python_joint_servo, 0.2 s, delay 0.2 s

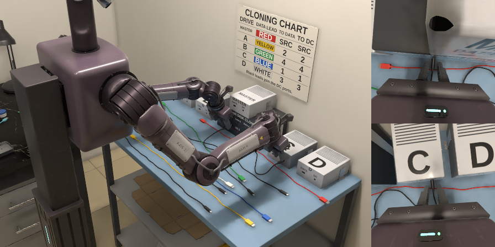R joints 30 16 -8 71 -45 -67 51, 665 -255 62, 42 -2 -91, -3 -100 0, 21. L joints 38 3 -31 61 -25 -69 54, 672 57 47, 42 0 -91, 0 -100 0, 21. Torso joints 792. Base. Camera -398 -1091 995, 51 69 -52, 80 -60 -1
right.servo_j([0.531, 0.285, -0.144, 1.233, -0.786, -1.173, 0.898])
right.gripper.move(0.021)
left.servo_j([0.663, 0.051, -0.540, 1.068, -0.444, -1.200, 0.938])
left.gripper.move(0.021)
torso.move(0.792)
base.move(0.000, 0.000, 0.000)

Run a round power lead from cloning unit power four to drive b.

right.servo_j([0.382, 0.258, -0.109, 1.509, -0.688, -1.411, 1.137])
left.servo_j([0.558, 0.050, -0.417, 1.361, -0.511, -1.448, 0.991])
